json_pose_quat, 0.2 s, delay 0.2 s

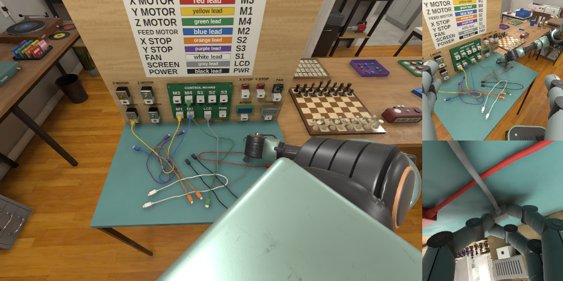R 342 -557 19, 29 -62 -73, 96 24 17, 1, tips 0 -6 142, 12 24 147, -12 1 141. L 431 128 495, 0 -96 -29, -100 0 0, 126, tips 0 75 145, 12 -74 147, -12 -74 147. Base. Camera 107 -52 687, 45 -42 -78, -68 -73 0
{"right": {"position": [0.342, -0.557, 0.019], "rotation": [0.332, 0.597, 0.713, -0.157], "gripper": 0.001, "thumb": [0.000, -0.006, 0.142], "index": [0.012, 0.024, 0.147], "middle": [-0.012, 0.001, 0.141]}, "left": {"position": [0.431, 0.128, 0.495], "rotation": [0.422, 0.568, -0.567, 0.420], "gripper": 0.126, "thumb": [0.000, 0.075, 0.145], "index": [0.012, -0.074, 0.147], "middle": [-0.012, -0.074, 0.147]}, "base": [0.000, 0.000, 0.000]}

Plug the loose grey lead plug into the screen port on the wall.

{"right": {"position": [0.353, -0.555, 0.047], "rotation": [0.331, 0.597, 0.713, -0.158], "gripper": 0.000, "thumb": [0.000, 0.015, 0.129], "index": [0.012, -0.006, 0.135], "middle": [-0.012, -0.002, 0.139]}}
